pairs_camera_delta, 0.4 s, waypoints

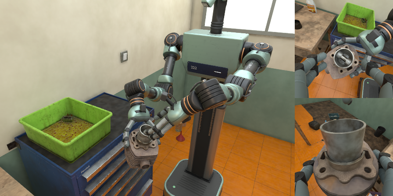R -16 171 781, 16 91 -39, -93 1 -36, 111, tips 0 -62 147, 12 67 146, -12 67 146. L 22 96 709, -68 45 58, 32 -53 79, 73, tips 0 46 145, 12 -45 146, -12 -45 146. Camera 1651, 1 -89 -46

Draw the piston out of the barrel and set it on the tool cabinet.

R: position x=+0 y=-9 z=-2 rotation rx=-0.5 ry=-0.2 rz=+0.4 grip=-15 thumb thumb_x=+0 thumb_y=+53 thumb_z=-5 index index_x=+0 index_y=-48 index_z=+0 middle middle_x=+0 middle_y=-49 middle_z=+0 | L: position x=-18 y=+26 z=+22 rotation rx=+2.3 ry=-0.1 rz=+0.4 grip=-23 thumb thumb_x=+0 thumb_y=-12 thumb_z=+0 index index_x=+0 index_y=+12 index_z=+0 middle middle_x=+0 middle_y=+12 middle_z=+0
